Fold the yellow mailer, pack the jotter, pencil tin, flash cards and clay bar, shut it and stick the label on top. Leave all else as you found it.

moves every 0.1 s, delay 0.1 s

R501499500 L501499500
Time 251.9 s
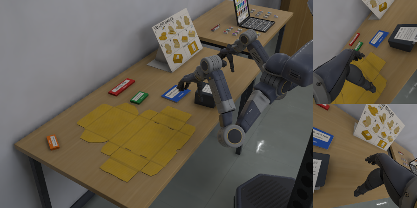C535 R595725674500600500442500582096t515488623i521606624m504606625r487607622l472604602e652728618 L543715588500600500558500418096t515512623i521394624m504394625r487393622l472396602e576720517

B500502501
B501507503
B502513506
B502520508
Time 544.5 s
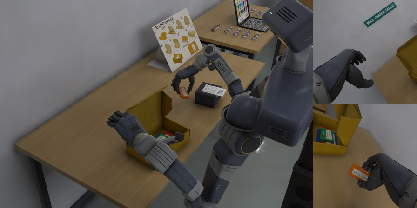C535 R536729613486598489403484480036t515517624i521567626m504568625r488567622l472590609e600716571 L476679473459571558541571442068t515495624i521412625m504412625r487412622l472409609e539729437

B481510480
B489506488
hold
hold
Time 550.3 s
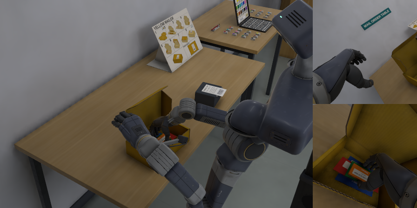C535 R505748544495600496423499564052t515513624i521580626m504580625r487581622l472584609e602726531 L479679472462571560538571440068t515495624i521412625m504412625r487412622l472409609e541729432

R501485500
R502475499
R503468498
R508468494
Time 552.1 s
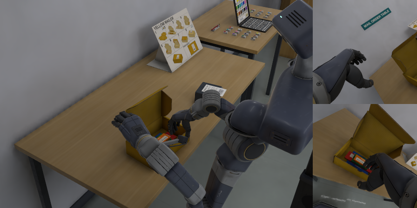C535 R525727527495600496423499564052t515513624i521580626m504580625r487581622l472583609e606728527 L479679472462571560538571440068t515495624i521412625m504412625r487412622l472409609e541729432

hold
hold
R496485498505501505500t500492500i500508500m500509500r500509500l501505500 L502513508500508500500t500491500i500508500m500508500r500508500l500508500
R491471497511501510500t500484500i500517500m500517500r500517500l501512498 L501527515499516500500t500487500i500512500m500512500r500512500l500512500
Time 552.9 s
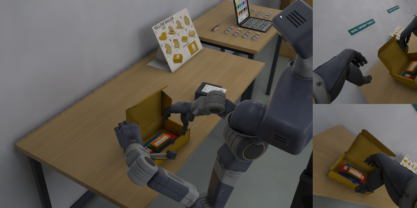C535 R519712526477596515427472562085t515497624i521597625m504597625r487597622l473595607e601726527 L480694481482572567518570431037t515480624i521428626m504428625r487427622l473425609e543730434

R491467496512500511500 L501531519499519501500i500501500m500501500
R489469498512500511500l500500501 L501531519499519500500t501494499i500505499m500503499
R483475508509501508500 L501531518499518500500t500498500i500501500m500501500
R476481518504501505500l501500500e484488510 L501531519498518500500t500494499i500504499m500502500
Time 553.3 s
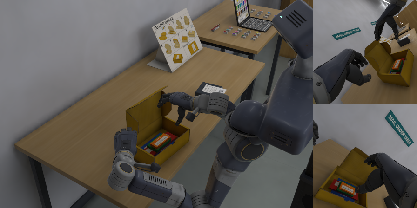C535 R513698526462587532433450555085t515496624i521597625m504597625r487597622l472598606e596723527 L480709490503572569496569428030t515476624i521432625m504430625r487429622l473427609e540729435

R470485526501500502500l500501500 L501531519498519500500t500501500i500498500m500499500
R468489529 L501531519499519500500m500499500
R469500529499500499500 L501531519499518500500
R471513527498500498500 L501531520499517501500
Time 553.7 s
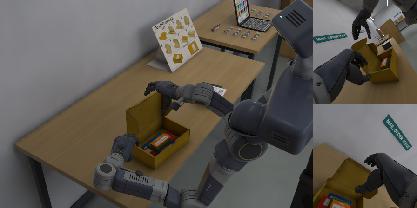C535 R498692537460585534435448555085t515496624i521597625m504597625r487598622l472598606e588717531 L481723498522573564476568431030t515475624i521431625m504430625r487429622l473427609e532725436

R475521523497500497500 L503528522499514501500
R480525520495500495500 L505524525499509500500
R489529511492499492500 L506521527
R499530503491500491500 L507518526
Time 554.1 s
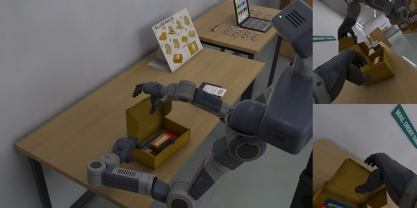C535 R487702546467590528431456558085t515496624i521597625m504597625r487598622l472598606e585714534 L482736508534574558463567436031t515476624i521430625m504430625r487429622l473427609e524721440

R503518499494500494500 L506510516500500501500
hold
hold
R501499500
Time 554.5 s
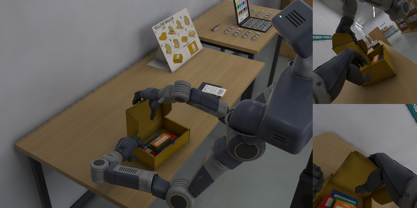C535 R488709546474594522428466560085t515496624i521597625m504597625r487598622l472598606e585714534 L483740514534574558463567436031t515476624i521430625m504430625r487429622l473427609e524721443

hold
R502500500 L500499500
R503500499 L499499500500499500500
R503500498 L500503501
R503500497 L502508501
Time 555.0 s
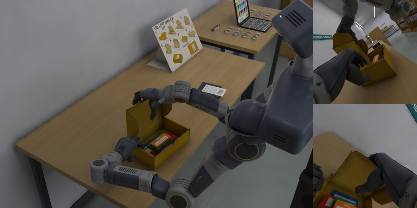C535 R488709546474594522428466560085t515496624i521597625m504597625r487598622l472598606e585714534 L483740514533574558463567436031t515476624i521430625m504430625r487429622l473427609e524721443

R504500498 L502510501
R504500498 L502509501
L502505500
L502503500
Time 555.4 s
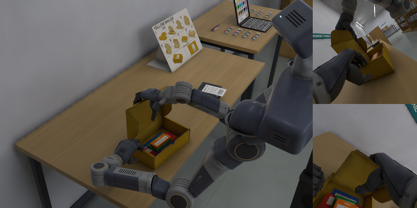C535 R489710545474594522428466560085t515496624i521597625m504597625r487598622l472598606e585715533 L483743514533574559464567436031t515476624i521429625m504430625r487429622l473427609e524721444

Li500503500
hold
Li500504500
Li500505500
R501499501
R501499502 Li500505499
Li500506499
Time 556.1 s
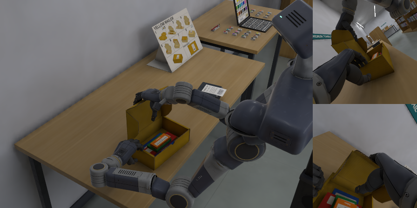C535 R489710545474594522428466560085t515496624i521597625m504597625r487598622l472598606e585715533 L483743514533574559464568436032t515476624i521428626m504430625r487429622l473427609e524720444

hold
hold
R506498496498500498500 Li499506499
R512497491496500495500 Li499507499
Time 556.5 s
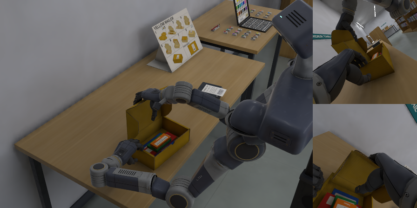C535 R489710545474594521428466561085t515496624i521597625m504597625r487598622l472598606e585715534 L483743514533574559464568436032t515476624i521428626m504430625r487429622l473427609e524720444

R515497488495500494500
R517498486495500493500
R520500484493500492500 Li500508499
R522502482492500491500
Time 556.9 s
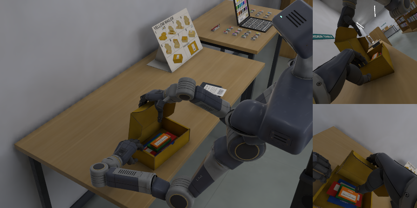C535 R496709539484598514425478563086t515496624i521598625m504597625r487598622l472598606e584714532 L483743514533573559464568436031t515476624i521429626m504430625r487429622l473427609e524720444

R523505481491500489500i500499501
R522509482491500489500i500498501m500498500
R520513483491500489500
R518517486490500489500 Li500508498
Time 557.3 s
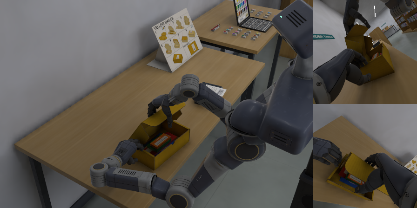C535 R506712531499600501423498564087t515496624i521598625m504598625r487598622l472598606e583713529 L483743514533573559464568436031t515476624i521429626m504430625r487429622l473427609e524720444

R509520494491500490500i500497500m500498500
R499522502494500492500
R492520509498500497500 Li500509498
R490516511501500501500
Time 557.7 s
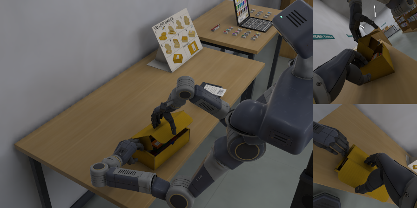C535 R509721528512599491424515563084t515496624i521595625m504597625r487598622l472598606e583714528 L483743514533573559464568436031t515476624i521429626m504430625r487429622l473427609e524720444

R494510508i500501500 Li499509498
hold
hold
Rt500503501m499500501 Li500509498
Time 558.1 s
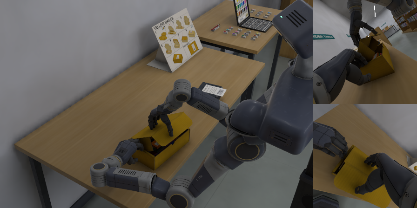C535 R506724531511599492424514563086t515495624i521596625m504596625r487598622l472598606e584714529 L483743514533573559464568436031t515476624i521429625m504430625r487429622l473427609e524720444

R500501501501500501500i500501500
R499506502504500506500t500504501
R498511504508500510500
R495511507507500509500 Li500510498
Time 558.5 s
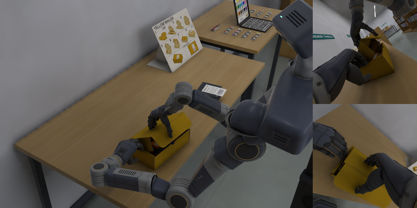C535 R505726532505600496423507564087t515495624i521597625m503597626r487598622l472598606e586716529 L483743514533573559464568436031t515476624i521430625m504430625r487429622l473427609e524720444

R492510509506500507500t500505501m501500500
R493510507506500507500
R497510504506500507500t500506500
R502510500507500509500t500507501
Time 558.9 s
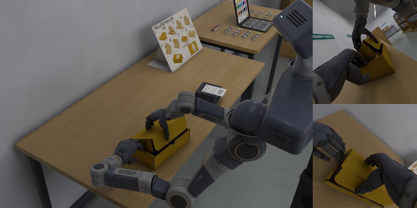C535 R502731534495600505423493564088t515494624i521597625m504597626r487598622l472598606e592720529 L483743514533573559464568436031t515476624i521430625m504430625r487429622l473427609e524720444

R505510497508500509500t500508501
R504506498505500506500t499509501
Rt499508501
hold
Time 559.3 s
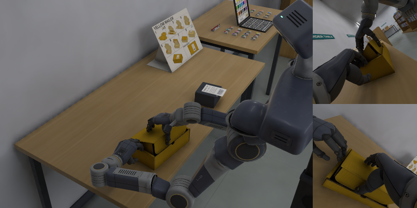C535 R503734534485598513424481563086t515496624i521597625m504597626r487598622l472598606e599725528 L483743514533573559464568436031t515476624i521430625m504430625r487429622l473427609e524720444

Rt499507501 Li499509498
R501500501
R501501500500500500500
R502502499498500498500t500507501
R505501497497501497500
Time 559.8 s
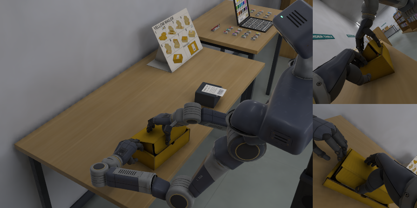C535 R504734533486598512424482563084t515497624i521597625m504597626r487598622l472598606e599725528 L483743514533573559464568436031t515476624i521430625m504430625r487429622l473427609e524720444

R508500494497500496500t500506501m500500499 Li500510498
R510502492496500496500
R510505492496500496500t500501501i500497501
R509507493497500496500t500496500i500496501m500494501
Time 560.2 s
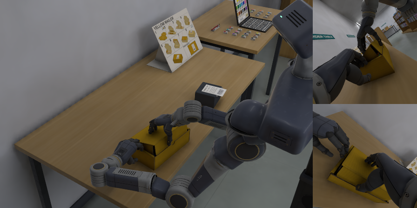C535 R507735531491599507424489564083t515503625i521600625m504602625r487598622l472598606e598724527 L483743514533573559464568436031t515476624i521430625m504430625r487429622l473427609e524720444

R507508494497500496500t500494499i500495501m500493501
R505508496m500493501
R504508498m500494500
R502507499499500499500i500501500m500494500
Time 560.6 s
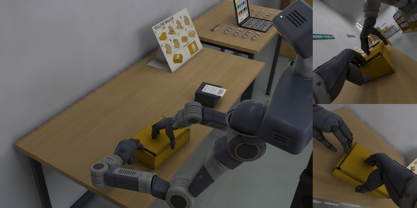C535 R509738529495600504424494564084t515497624i521595626m504598625r487598622l472598606e599725527 L483743514533573559464568436031t515476624i521430625m504430625r487429622l473427609e524720444

R501505500
R501502500
hold
Rm499499501
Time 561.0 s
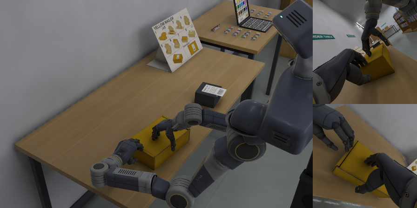C535 R509739528496600504423494564084t515497624i521597626m504595625r487598622l472598606e600725527 L483743514533573559464568436031t515476624i521430625m504430625r487429622l473427609e524720444

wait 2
R501493501t500509500i500493500m500490500r500493500l500496502 Li500509498
R502485501t500512500i500489500m500488500r500489500l500493503
R506476503t500512500i500490500m501488500r500489500l500492503
R512472505t500511500i500490500m500488500r500489500l501489502
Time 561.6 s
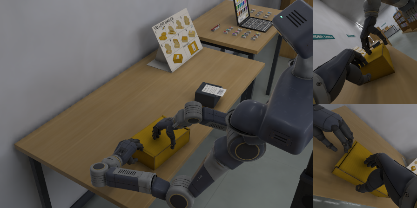C535 R510736529496600504424495564069t515504624i521590626m504587626r487591622l472594607e599725527 L483743514533573559464568436031t515476624i521430625m504430625r487429622l473427609e524720444

R520473512501499502500t500511500i500490500m500488500r500489500l500487501
R527479519502499503500t500510500i500489500m500489500r500488500l500489500
R533488526503498504500t500509500i500488500m500494500r500488500l500490500
R537495532504498506500t500508500i500493500m500496500r500494500l500496500
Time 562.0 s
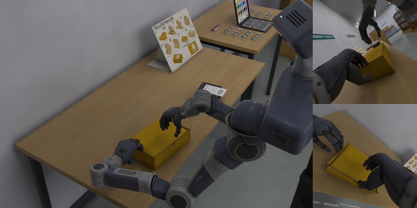C535 R517725534493600505423492563042t515517624i521577626m504572626r487577622l472579610e601726528 L483743514533573559464568436031t515476624i521430625m504430625r487429622l473427609e524720444

R539498534505498507500t500503500i500495500r500496500l500496500
R539499534505497507500t500503500l500497500
R539499534505497507500t501504499i500496499m500498499
R538499534505498507500t500502500i500499500m500500499
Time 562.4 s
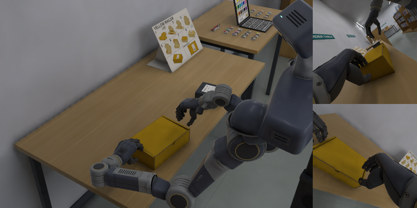C535 R533724549483598511422480559030t515524624i521569626m504568626r488570622l472573610e620732527 L483743514533573559464568436031t515476624i521430625m504430625r487429622l473427609e524720444

R538499534505498507500m500501500
R539499534505497507500i500501500
R539499534505497506500
R538499534504498506500
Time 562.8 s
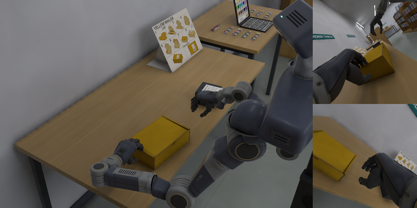C535 R550723565471594517423467554028t515526624i521568626m504568625r488569622l472571610e639733516 L483743514533573559464568436031t515476624i521430625m504430625r487429622l473427609e524720444

R537500534504498507500
R538500534505497507500
R538499534505497507500
R538499533505497507500
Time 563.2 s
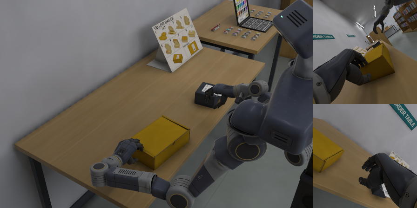C535 R566723581461590522425456549028t515525624i521568625m504569625r488569622l472571610e644731506 L483743514533573559464568436031t515476624i521430625m504430625r487429622l473427609e523720444

R538499533505497507500
R537499534505497507500
R537499534505497507500
R538498534505497507500
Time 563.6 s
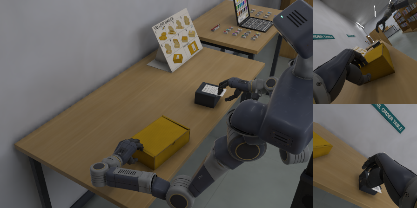C535 R583722596451583526429444542028t515525624i521568625m504569625r488569622l472571610e637732509 L483743514533573559464568436031t515476624i521430625m504430625r487429622l473427609e523720444

R538498534505498507500
R538499534504498507500
R538500533504497506500
R534502532505497506500
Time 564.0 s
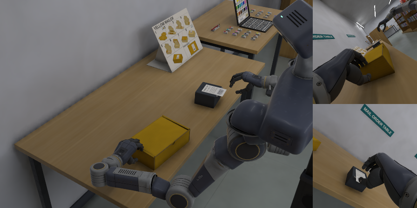C535 R599721612441575530434433535028t515525624i521568625m504569625r488569622l472571610e628733525 L483743514533573559464568436031t515476624i521430625m504430625r487429622l473427609e523720444

R515515525503499504500
R494529516501500501500
R482537511
R480536509
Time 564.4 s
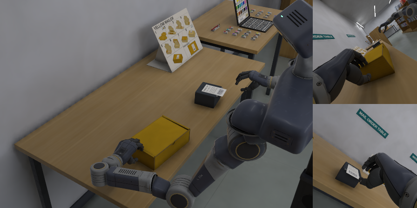C535 R606728624435569532438428530028t515526624i521568625m504569625r488569622l472571610e625731537 L483743514533574559464568436031t515476624i521431625m504430625r487429622l473427609e523720444

R487523505
hold
hold
hold
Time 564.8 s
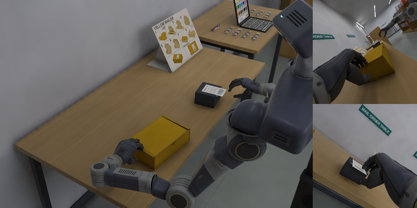C535 R600738626435569532438428530028t515526624i521568625m504569625r488569622l472571610e625731535 L483743514533573559464568436031t515476624i521431625m504430625r487429622l473427609e524720444

Li500508498
hold
R500500499
R499500498 Li499508499
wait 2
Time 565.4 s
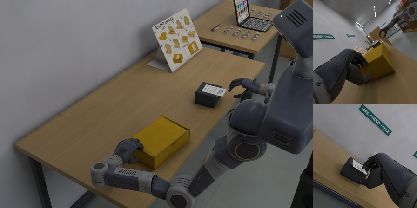C535 R600738626436570532437428530028t515526624i521568625m504569625r488569622l472571610e625731535 L483743514533574559464568436031t515476624i521430625m504430625r487429622l473427609e524720444

hold
R491504505 Li500508498
R482508509500499500500
R481507509
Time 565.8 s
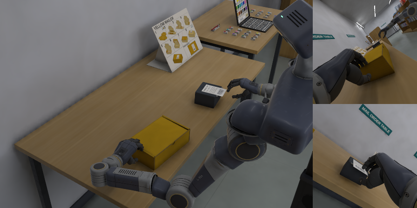C535 R597739627435569532437428530028t515526624i521568625m504569625r488569622l472571610e625731535 L483743514533574559464568436031t515476624i521430626m504430625r487429622l473427609e524720444

R485503508
R486500507
R488500505
R493500503
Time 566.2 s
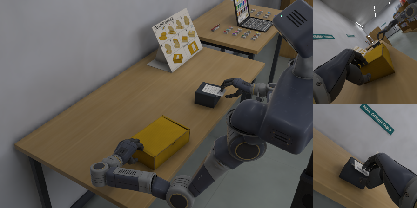C535 R590741631435570531437428530028t515526624i521568625m504569625r488569622l472571610e623731537 L483743514533574559464568436031t515476624i521430625m504430625r487429622l473427609e523720444

hold
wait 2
Rt500505500i500495500m500495500r500494500l500495500 Li500508498
hold
Rt500505500i500495500m500495500r500494500l500495500
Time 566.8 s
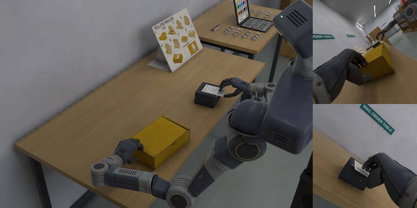C535 R589741632435570531437428530023t515528625i521566625m504566626r487566622l472569610e623730537 L483743514533574559464568436031t515476624i521430625m504430625r487429622l473427609e524720444

Rt500505500i500495500m500495500r500494500l500494500
Rt500504500i500495500m500495500r500494500l500494500
Rt500505500i500495500m500494500r500494499l500494500
Rt500505500i500494500m500494500r500494499l500494500
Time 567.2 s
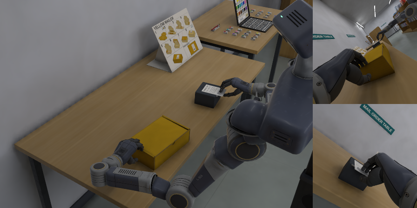C535 R589741632435570531437428530012t515533625i521560626m504561626r487560622l472562610e623730537 L483743514533574559464568436031t515476624i521430625m504430625r487429622l473427609e524720444

Rt500505500i500494500m500499500r500494500l500494500
Ri500494500l501494499
Rt500505498i500497498m500497498r500496500l501495499 Li500507499
Rt501510496i500495497m500496498r500498499
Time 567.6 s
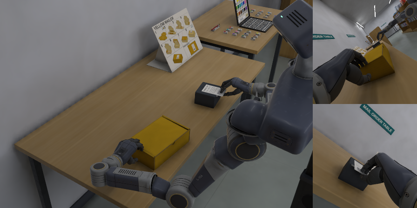C535 R589741631435569531437428530006t515536625i521556627m504558626r487553622l472555609e623730537 L483743514533574559464568436031t515476624i521430625m504430625r487429622l473427609e524720444

Rt501511496m500496499r500497499l500499500
Rt501512496i499494498m500496499l500499500
R500501499499500500500t501512496m501495499r501497499
Rt501513496i499494498r501496498
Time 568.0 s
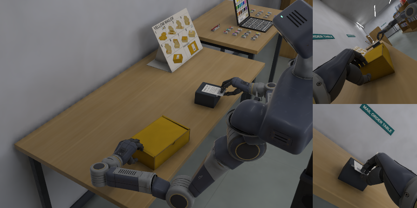C535 R589740631435569532437428529003t515537624i521554625m504557625r487553622l473552609e623730537 L483743514533574559464568436031t515476624i521430626m504430625r487429622l473427609e524720444

Rt502514496i500493498m501494498 Li500508498
hold
R500499499
R501492499
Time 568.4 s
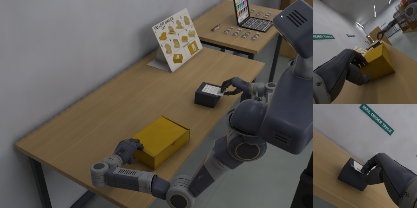C535 R589740631435569532438428530002t515538624i521554625m504556626r487552622l473551609e623730537 L483743514533574559464568436031t515476624i521430625m504430625r487429622l473427609e524720444

R502485498 Li500508499
R504480497t501511496i499491497m500495498l500499500
R505476497
R504472498
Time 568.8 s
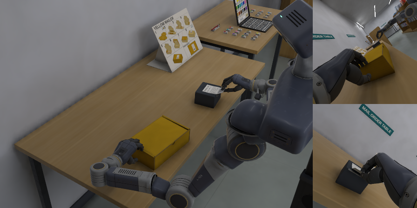C535 R590735631435569531437428530000t516542623i521553625m505553625r488550621l473551609e623730538 L483743514533574559464568436031t515476624i522430626m504430625r487429622l473427609e524720444

R502468498m500496498r500501501 Li499509498
R502464499
R500463498
R496464495
